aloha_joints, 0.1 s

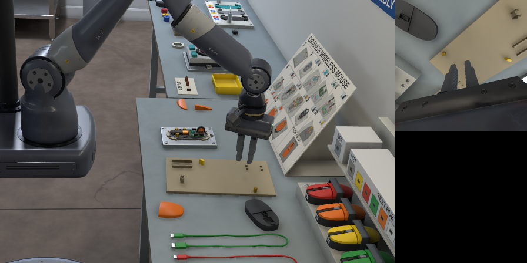R joints 15 47 76 0 57 102, 551 -132 890, -1 0 -100, -89 45 1, 17. Torso joints 503. Base. Camera 176 -1511 1697, 16 87 -46, 99 -14 8
[0.264, 0.829, 1.334, 0.001, 0.991, 1.772, 0.16, 0.503, 0.000, 0.000, 0.000]

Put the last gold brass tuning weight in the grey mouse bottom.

[0.310, 0.900, 1.226, -0.004, 1.021, 1.779, 0.16, 0.503, 0.000, 0.000, 0.000]
